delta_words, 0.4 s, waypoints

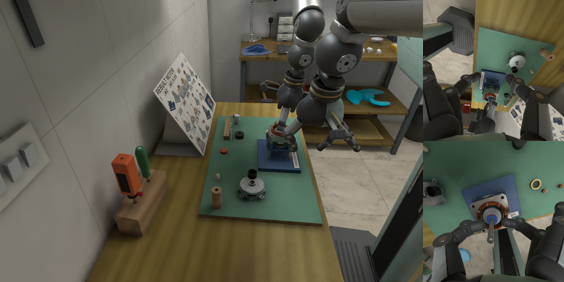R 214 472 744, -11 99 4, 35 0 94, 25, tips 0 -23 128, 23 102 129, 0 21 131, -23 101 130. L 214 380 504, 0 99 17, -100 0 -1, 45, tips 0 32 145, 23 -102 129, 0 -30 146, -23 -102 129. Base. Camera 1459, -2 58 82, 100 4 0

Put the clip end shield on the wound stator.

R left 1 up 76 open 1t500500500i500501500m500500499r500502499 L right 0 open 1t500501500i500500500m500500500r500500500 B500500500
